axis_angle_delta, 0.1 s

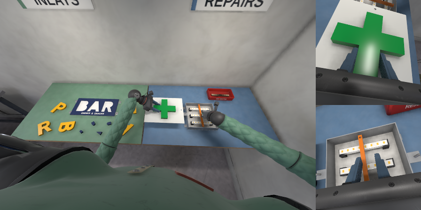R 683 -237 85, 68 13 -72, 18 -98 0, 30. L 615 122 122, 14 -75 -65, -98 -18 0, 48. Base. Camera 130 15 859, 56 13 -82, 22 -98 0

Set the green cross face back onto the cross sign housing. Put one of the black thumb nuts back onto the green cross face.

right position: 0.4 -4.6 1.2; rotation: -0.16 0.99 -0.02 11.3; gripper: 4.6
left position: 1.0 -5.4 0.1; rotation: -0.97 -0.25 -0.03 0.5; gripper: 3.5
base: 0.0 0.0 0.0
